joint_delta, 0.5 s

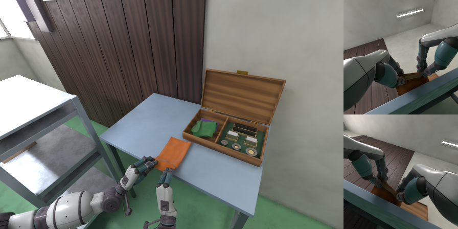R joints 12 14 -21 107 9 31 -5, 617 -30 886, 93 35 -8, 5 10 99, 0, tips 22 47 154, 31 64 155, 6 59 154. L joints 22 33 -39 108 49 41 -35, 618 61 893, 94 -34 -8, -5 9 -99, 0, tips 22 -51 154, 32 -67 156, 5 -59 154. Torso joints 475. Base. Camera 289 -304 1554, 65 45 -61, 52 -85 -8

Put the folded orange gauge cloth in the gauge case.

R502478531602532267509500t503537483i497474488m501490494 L439409649603676232343500t503463483i496527487m502511494 B500500500
